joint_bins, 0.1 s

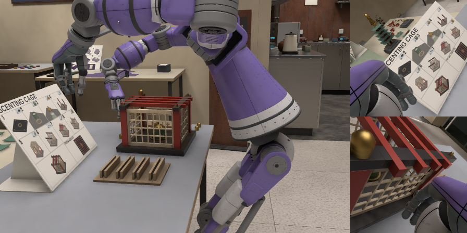R joints 116 43 -117 78 137 -68 -104, 476 -188 111, -1 0 -100, -50 86 1, 32, tips 14 23 124, 24 71 125, 6 70 126, -10 40 66. L joints 69 108 -38 119 110 -53 -10, 397 380 322, 0 0 -100, -91 42 0, 24, tips 15 -27 125, 24 -66 125, 6 -66 125, -10 -40 66. Torso joints 434. Base. Camera -23 1235 481, 17 -95 -25, -99 -17 -2

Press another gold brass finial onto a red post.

126 125 124 124 131 132 123 85 128 128 128 128 128 128 128 128 128 128 128 128 128 128 128 128 128 128 128 64 128 128 128 128 128 128 128 128 128 128 128 128 127 128 128 128
